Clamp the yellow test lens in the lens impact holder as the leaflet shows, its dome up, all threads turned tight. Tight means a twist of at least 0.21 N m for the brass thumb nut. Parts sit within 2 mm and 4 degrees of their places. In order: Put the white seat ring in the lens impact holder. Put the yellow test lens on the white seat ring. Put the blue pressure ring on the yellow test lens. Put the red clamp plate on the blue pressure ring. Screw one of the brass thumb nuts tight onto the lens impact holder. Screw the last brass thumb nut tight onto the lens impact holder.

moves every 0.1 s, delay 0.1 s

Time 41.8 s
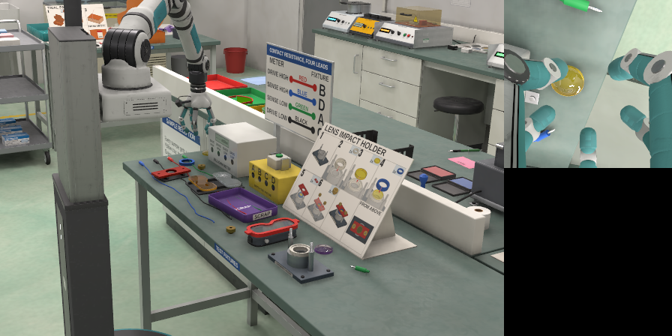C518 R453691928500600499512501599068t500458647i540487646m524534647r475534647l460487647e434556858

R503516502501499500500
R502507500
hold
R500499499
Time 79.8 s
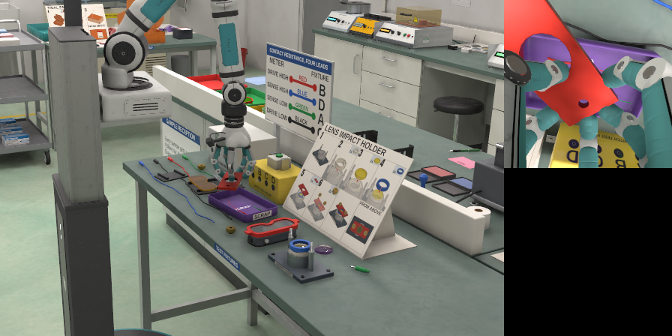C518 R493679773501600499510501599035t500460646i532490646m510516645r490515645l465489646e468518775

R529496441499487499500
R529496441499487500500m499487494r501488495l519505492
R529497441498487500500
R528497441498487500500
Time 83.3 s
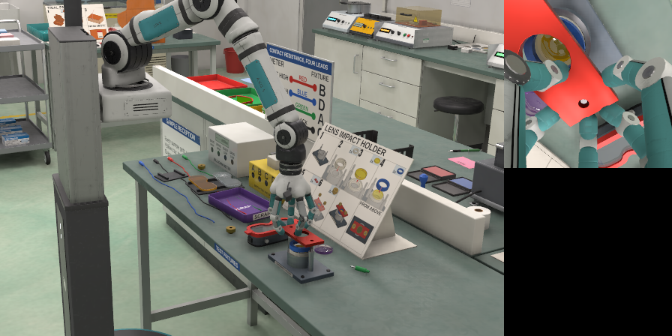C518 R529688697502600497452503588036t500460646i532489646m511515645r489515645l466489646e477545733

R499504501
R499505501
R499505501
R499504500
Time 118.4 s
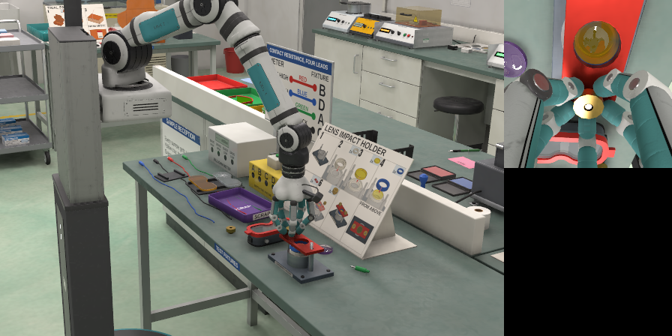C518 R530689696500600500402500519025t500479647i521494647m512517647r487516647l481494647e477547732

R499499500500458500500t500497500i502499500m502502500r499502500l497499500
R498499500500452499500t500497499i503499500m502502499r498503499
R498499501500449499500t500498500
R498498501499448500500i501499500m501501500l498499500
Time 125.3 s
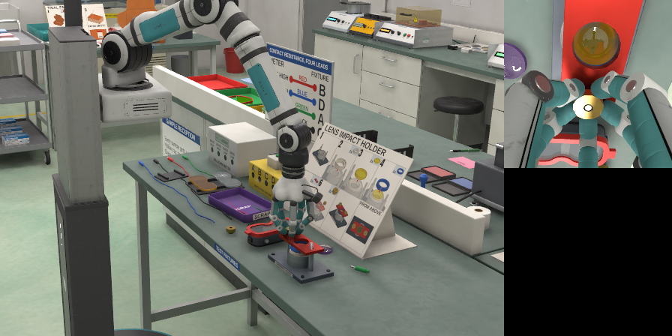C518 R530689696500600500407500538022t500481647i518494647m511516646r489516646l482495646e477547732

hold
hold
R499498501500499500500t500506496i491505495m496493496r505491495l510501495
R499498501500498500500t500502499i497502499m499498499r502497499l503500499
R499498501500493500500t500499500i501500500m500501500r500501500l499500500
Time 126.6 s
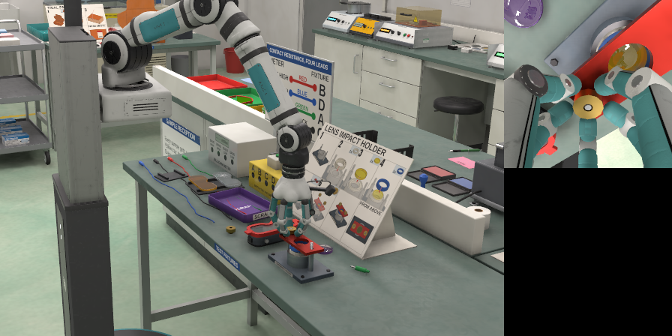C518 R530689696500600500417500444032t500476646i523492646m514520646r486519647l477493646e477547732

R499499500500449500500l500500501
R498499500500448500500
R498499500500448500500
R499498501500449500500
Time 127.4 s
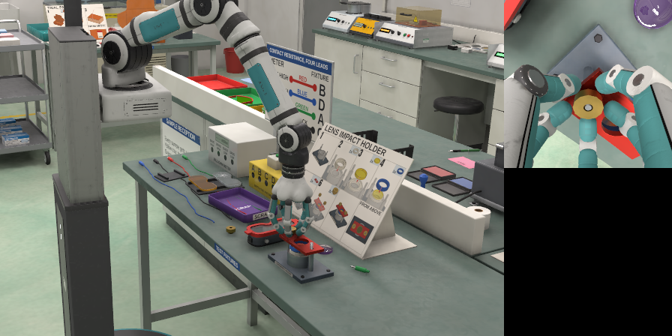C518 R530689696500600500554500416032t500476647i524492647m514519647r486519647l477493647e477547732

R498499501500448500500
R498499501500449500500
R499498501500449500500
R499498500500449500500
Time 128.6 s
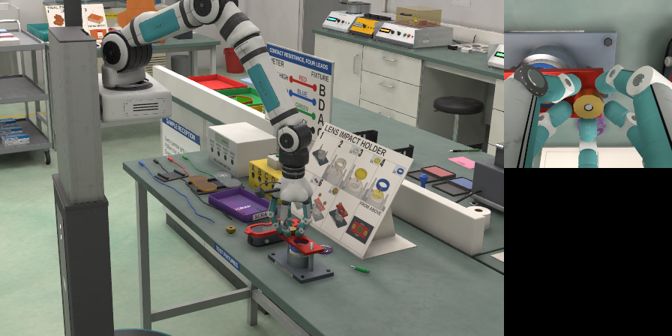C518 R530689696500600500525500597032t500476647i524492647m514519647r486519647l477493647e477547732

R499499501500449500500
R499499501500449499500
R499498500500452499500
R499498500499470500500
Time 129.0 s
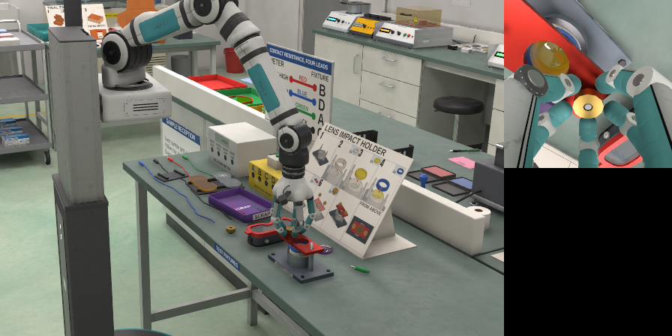C518 R530689696500600500451500587032t500476647i524492647m514519647r486519647l477493647e477547732

R499499500499489500500
hold
hold
R499498501500501500500t500502500i498501500m499498500r501498500l502501500
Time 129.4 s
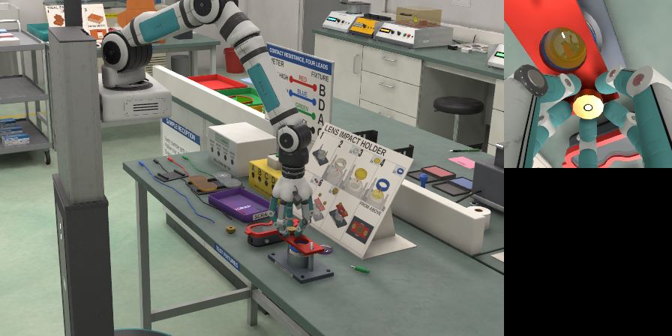C518 R530689696500600500436500577032t500476647i524492647m514519647r486519647l477493647e477547732

R499498501500502500500t500505500i495502500m497496500r503496500l505502500
R499499501500507500500i495502500m497496500r503496500l505502500
R498499500500513500500t500505500i495502500m497495500r503496500l506501500
R498499500500523500500t500500499i495502500m500499500r503495500l506501500
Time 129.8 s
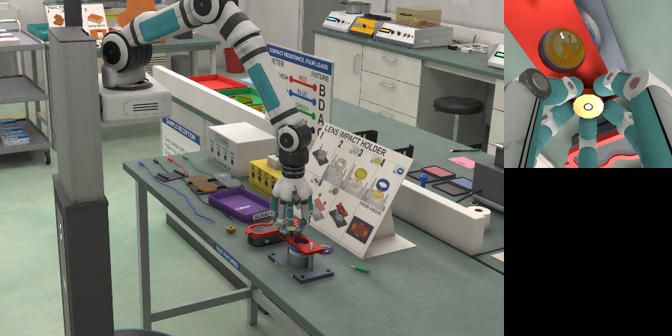C518 R530689696500600500442500581025t500480647i520494647m512517647r488516647l481494647e477547732

R498499501500533499500t500504498i494502497m496494497r504495497l507502497
R499500501500543499500t500513493i483506490m488484489r511485489l518506489
R499500500500550500500t500522488i473509480m482476480r517477480l528509479
R498499500501552500500t500523486i470511477m480474477r518474477l531510476
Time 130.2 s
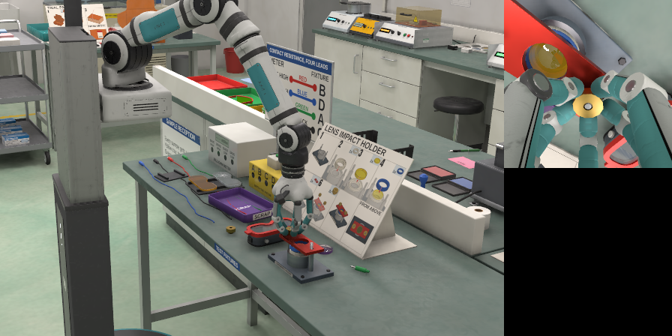C518 R530689696501600500492500600021t500481646i518494647m511515647r490515647l483495647e477547732

R498498501501552500500m481474477r517474478
R498498501500553500500i470510478l529510478
R498498501500553500500m483473478
R498498501500552500500
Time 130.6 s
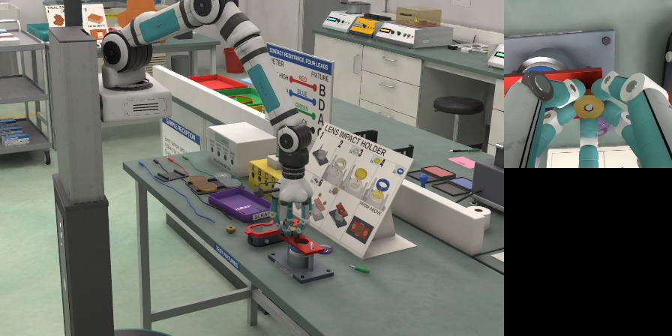C518 R530689695500600500565500576020t500482646i518495646m510516646r490515646l484494646e477547732

R498498501500552500500
R499498501500553500500
R499498501501553500500
R499498501500553500500
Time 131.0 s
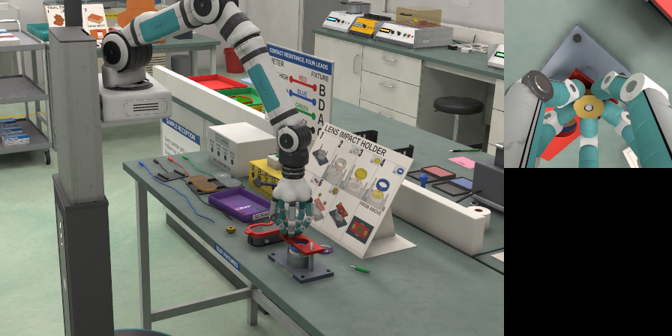C518 R530689695500600500600500507020t500482646i518495646m510516646r490515646l484495646e477548732

R499498501500552500500
R499498501500552499500i470509478r516474478l529511478
R499498501500553499500
R499498501500553500500
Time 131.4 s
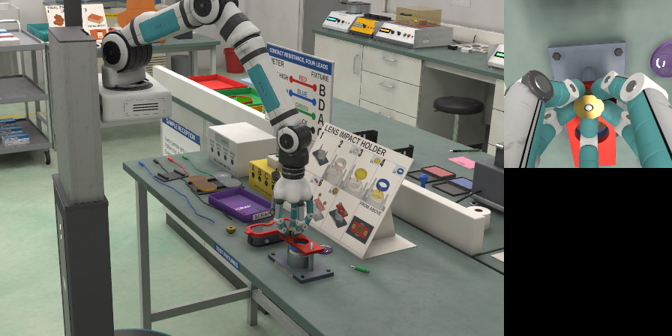C518 R530689695500600500575500434020t500482646i518494646m511515646r491515646l484495646e477547732

R499498501500553500500
R500498501500550500500i471511478m482473478r514472478l529509478
R499498501500540500500t500519488i476514481m482478481r509472481l528504481
R499498501500532499500t500517490i481517485m481484485r504473484l527498484
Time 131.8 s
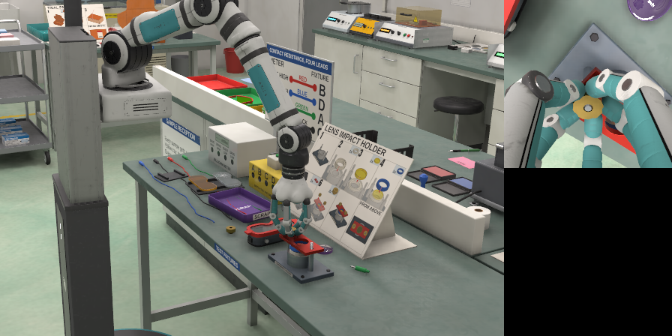C518 R530690696500600500510500401020t500482646i513488645m515510646r496518645l482502646e477548732

R499497501500529499500t500519489i480520483m478484483r504470482l529496482
R499497501500528500500t500521487i477521480m476482479r505467478l532495478
R499498501500528500500i477522480m475482479r505466478l533495478
R499497501500528499500i478524479r504465478l533494478
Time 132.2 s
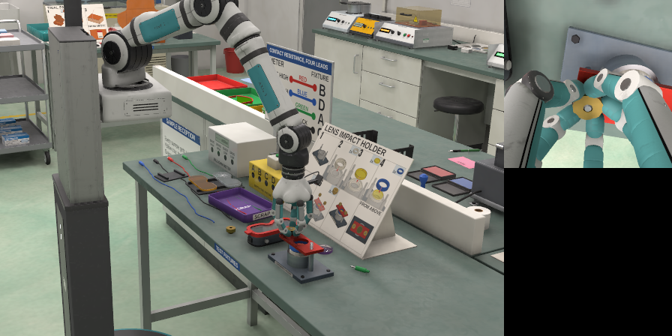C518 R530690696500600500468500405020t500482646i514488645m514510646r496518645l482501646e477548732

R499497501500529499500m474483480r503465478l534492478
R499497501500527500500i479526479r502464477l534491477
R499497501500520500500t501521486i479527479m473484479l534489477
R499499500500496500500t501521487i480529479m471485480r501463477l534488478
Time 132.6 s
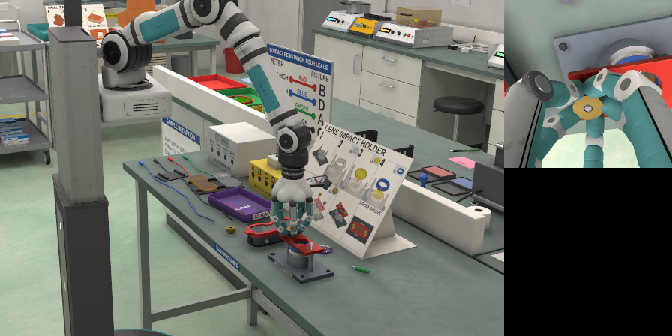C518 R530690696500600500435500424020t500482646i514488645m516509645r493516646l483501645e477548732

Rt501521487i479530478m469486479r509469478l533486479
hold
Rt501521487i479529478m469485478r515473478l535490477
hold
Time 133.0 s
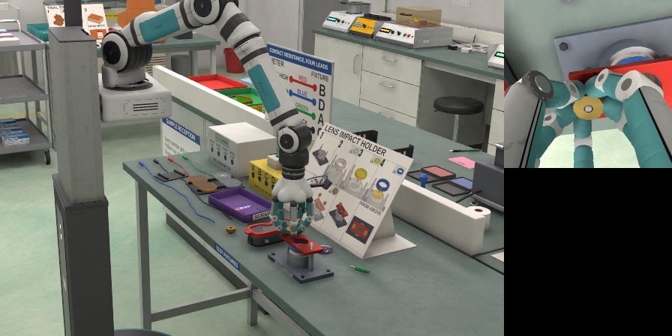C518 R530690696500600500442500418020t500483645i514489645m514511646r485511646l482497646e477548732

Rt500516491i482522484m476485483r513480485l529495482
R499499500500499499500t500505497i493506496m492495496r504492496l510499496
R499499500500495499500t500499500i501500500m501500500r499500500l500499500
R498499500500493500500l500499500
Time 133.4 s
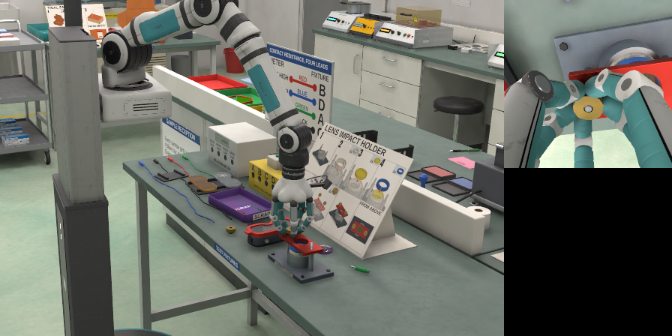C518 R530690696500600500445500417021t500482646i515488646m515511646r485512646l482497646e477548732

R498497501500492500500i501501500m500501500r500500499l500499500
R498489502500493500500t500500499r500500499l500499499
R495479505500493500500t500498499i502500499m501502499r499502499l498499499
R486473516500486501500t500493500i508500500m502507499r497508500l493497500
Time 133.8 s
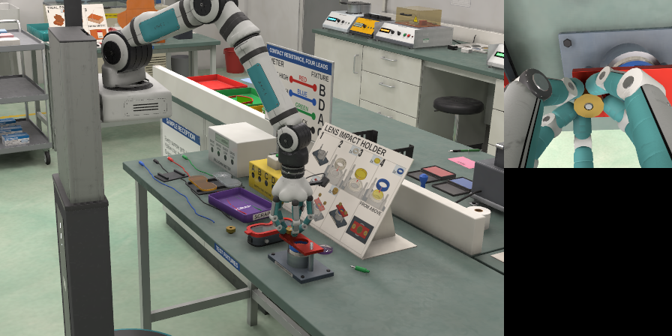C518 R530687696500600500455500411024t500480646i517488646m516513647r484512646l481496646e476544733

R475474528500477501500t500489501i512500501m503511500r496511501l490495501
R468481536500471501500t500488501i513500501m504512501r496513501l489494501
R463491539501469502500t500491501i511500501m504510501r496510501l491495501
R462500541501469502500r498507500l494497500
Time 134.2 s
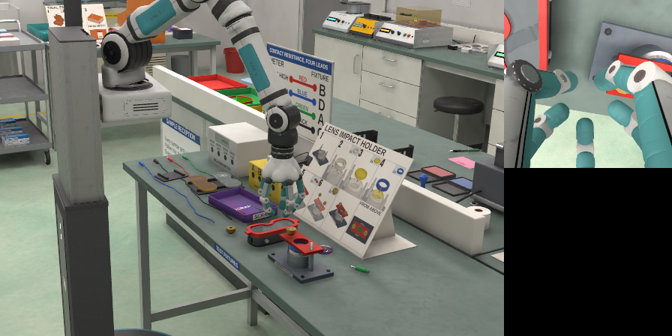C518 R519678708499600500489500401047t500468646i529489646m519524646r480524646l470491647e470530741

R463506541502469502500
R464511541502470502500
R466516540502470502500m500501500
R468520538502470501500
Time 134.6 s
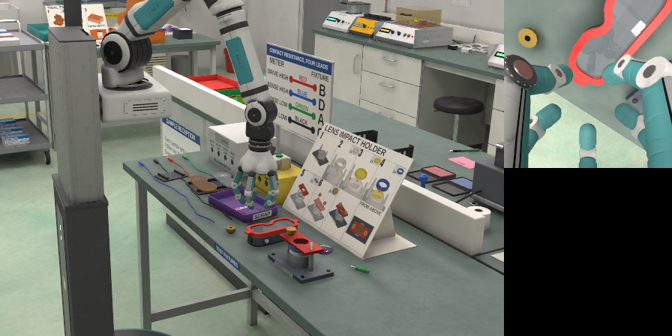C518 R503681726496600501534502406055t500465647i534488647m521528647r479529646l466489647e469526747

R471523536502471501500
R475521531502475501500
R480518525501480501500
R486513517501489501500
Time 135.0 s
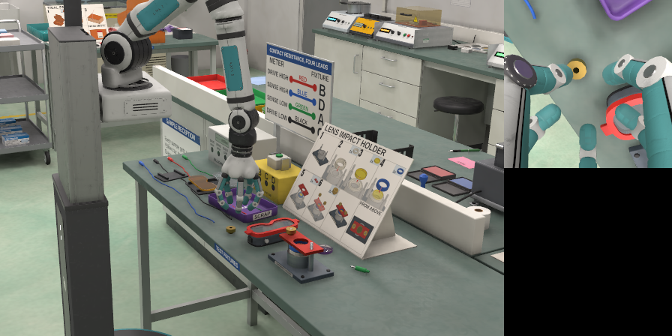C518 R492691741494600501569505428055t500464647i534488647m521529647r479529646l466489647e474530750

R490509512501496500500
R495504505500499500500
R497501502
hold
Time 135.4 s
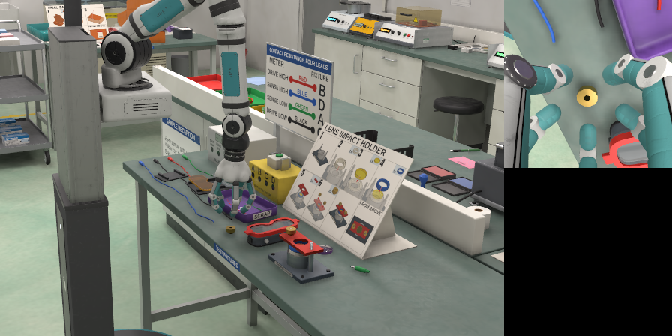C518 R489694745493600501574505433055t500464647i534488647m521529647r479529646l466489647e476532751

hold
R500506492t500503500i498501500m499498500l502500500
R500514485t500506500i495502500m497496500r502497501l505501500
R501522484501499500500i495502500m497496500r505494501
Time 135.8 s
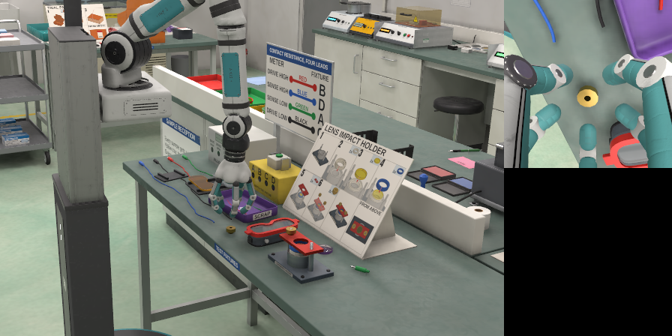C518 R489696743493600501574506433054t500466647i533489647m521528647r479529646l467489647e477535748

R501526487t500506500i495502500m497496500r503496500l505502500
R500522492i496502500m497496500r503495500l505502500
R499515497t500503498i495502498m497496498r503496498l504502498
R499507500t500506497i491503496m494492496r506492496l508503496
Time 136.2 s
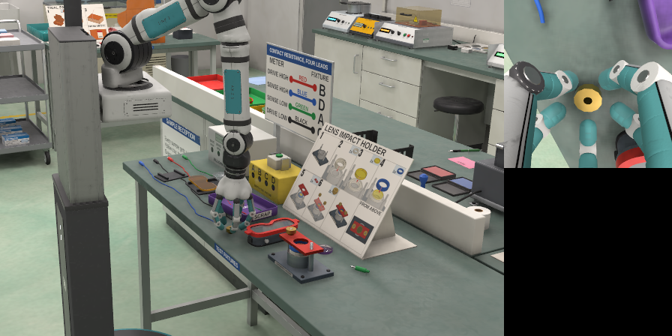C518 R489706738493600502574507434040t500473647i527491647m517523647r483523647l473491647e481544743

Rt500499500i499500500m499499500r501499500l501500500
hold
R499499500t500497502m502503502
hold
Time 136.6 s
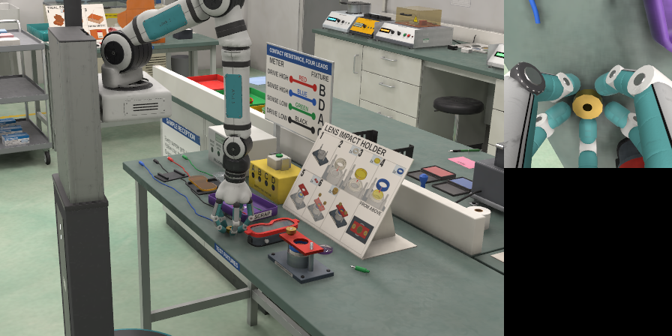C518 R489708738493600502574506434037t500473646i525492646m515521646r485521646l475492646e482544743

hold
Ri501500500
R499499499
hold
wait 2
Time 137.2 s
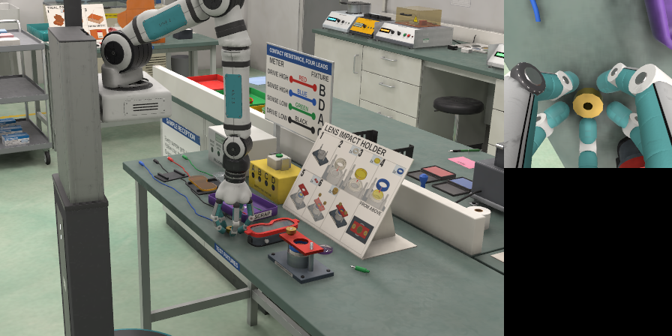C518 R489708738493600502574506433037t500473647i526492646m516522646r484521646l475492646e481544743

Rt500504499i497501500m498498500r502497500l502501500
Rt500506499i496501500m497496500r503496500l503501500
Rt500505500i496501500r503496500l504501500
Rt500504500i495502500m497496500r503496500l504501500
Rt500504500i495502500m497496500r503496500l504501500
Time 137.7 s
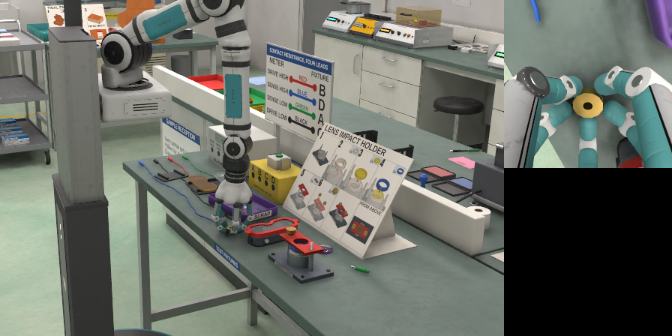C518 R489708738493600502574506433027t500479647i521493647m513518647r487517647l478493646e481544743

Rt500505500i495502500m497496500r503496500l504502500
Rt500499500i499500500m500499500r502498500l504502500
Rt500501499i497501499m498498499r502498499l501501500
Rt500505497i493502496m496494496r504494496l505502497
Rt500508497i489503495m494491495r506492495l508502496
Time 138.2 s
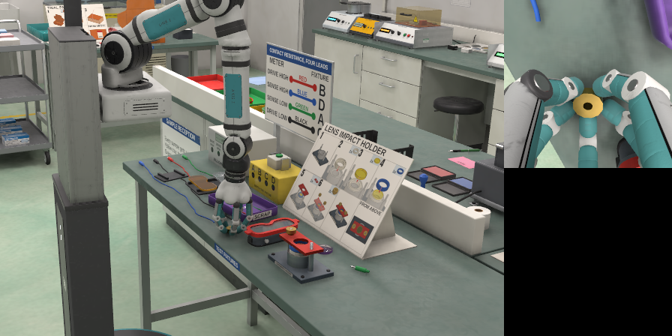C518 R489708738493600502574506433023t500480647i519494647m512516647r489515647l481494647e481544743

R500495499500499500500i490503495m494492495l508502496
R501486498500496500500
R504475493500487499500
R508465488501473499500
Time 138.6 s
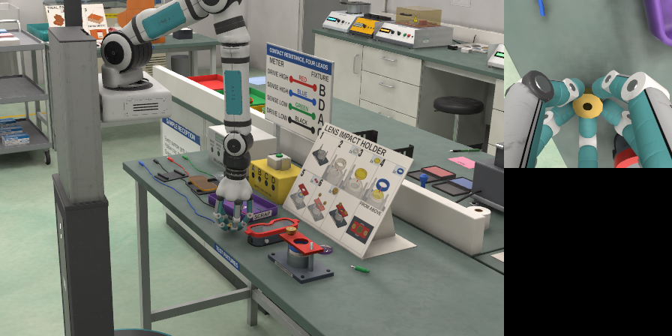C518 R490702737494600501580506440022t500481647i519494647m511515646r489515647l481494646e479539744

R512462482502463499500
R516465476503460499500t500508496i489503494m493492495r507491494l509503495
R521471471502459499500i488503493m493491494r508490493l511503494
R525478467502458498500t500509495i487503493m492490494
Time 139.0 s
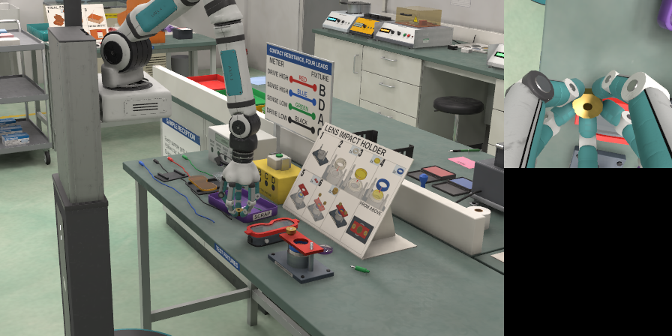C518 R498687727495600501600505494021t500481647i519494646m511515646r489515647l481494646e470529744

R526484466502458499500
R527487465501458499500i488503494
R527490464501458498500
R528492464501459498500
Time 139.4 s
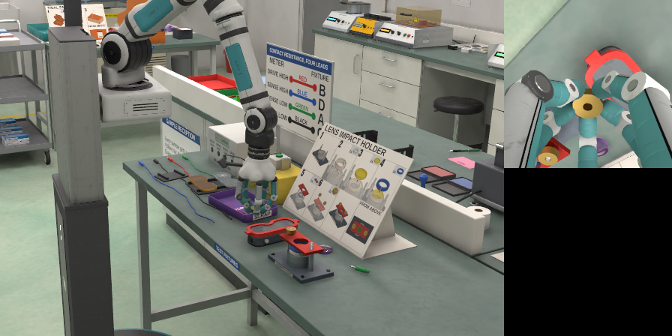C518 R510682711497600501584502554021t500481646i519494646m511515646r489515646l482494646e469531739

R529493464500459499500
R529495465500458499500
R529497465500458498500
R529498465500458498500
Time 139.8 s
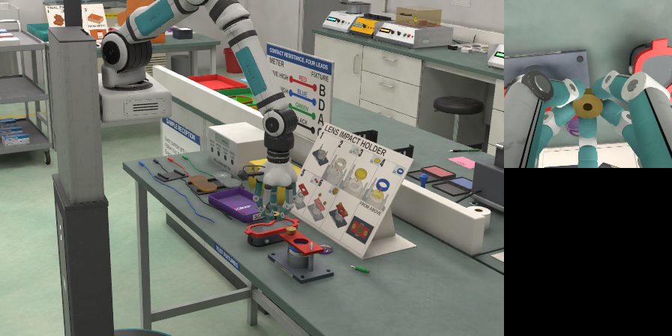C518 R523680695498600501537500593021t500481646i519494646m511515646r489515646l482494646e472538733

R529499466500459498500
R530501466500459499500
R527501469500462499500
R523501474500467498500
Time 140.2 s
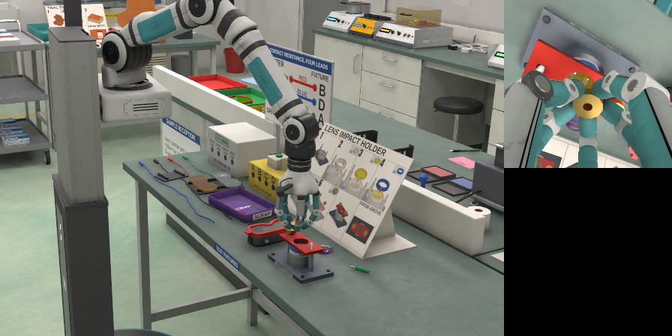C518 R534680682499600501484499599021t500481646i519494646m511515646r489515646l482494646e475548729

R518500479499476498500
R512500486499488499500
R507499492
Rt500506497i491501496m495493496r506494496l508501496
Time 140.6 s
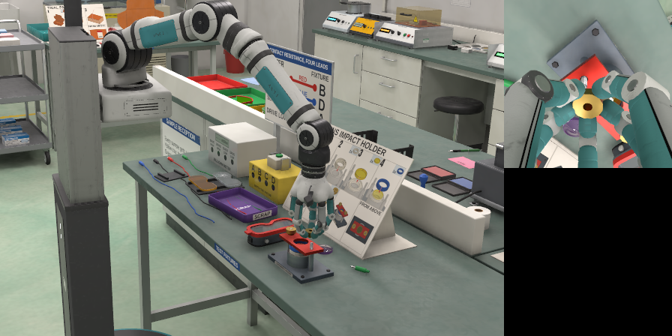C518 R542681673500600500456500590021t500481646i519494646m511515646r489515646l482494646e477558725

hold
hold
hold
hold
R499501501
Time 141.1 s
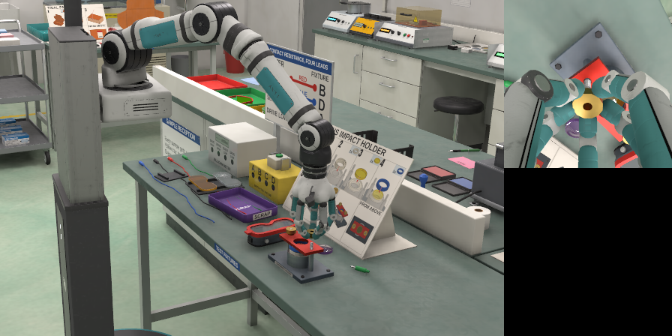C518 R542681673500600500456500590021t500481646i519494647m511515647r489515647l481493646e477558725

R500503501
R500505501
R499505501
R499504501
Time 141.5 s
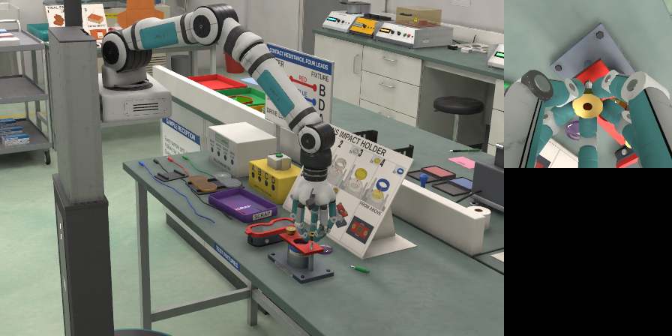C518 R542684673500600500456500590021t500481646i519494647m511515647r489515647l481493646e478560725

R499503500
R499504500
R499505501
R499505501
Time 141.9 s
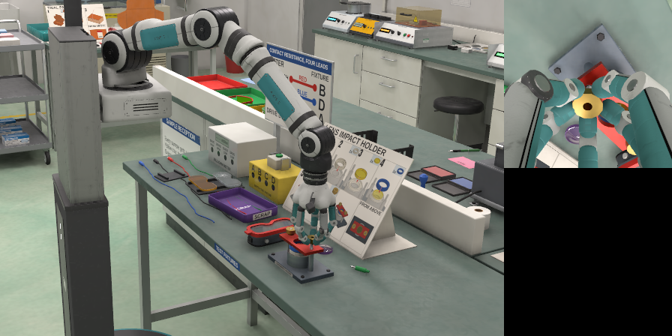C518 R542685673500600500456500590021t500481646i519494647m511515647r489515646l482493646e478562725

R499505500
R499504500
R499502500
Rt500507496i490502495m493493495r506492495l509501495
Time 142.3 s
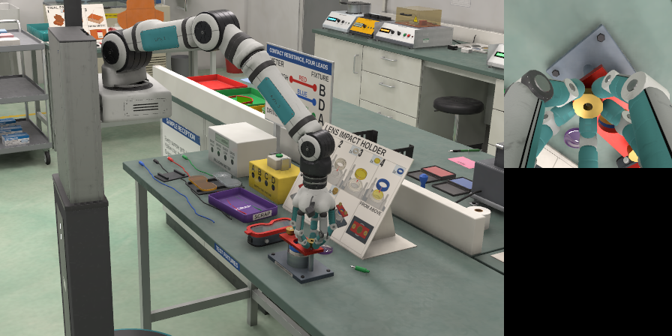C518 R542688674500600500456500590022t500482646i519494647m512516647r489515647l482494646e479564724

Rt500507497i489502495m492491495r507491495
Rt500508497i488503494m491490494r508490494l511501495
Ri487503494m491489493r508489493
R499499500500507500500t500508496
R499499500500518500500
R499500500500532499500
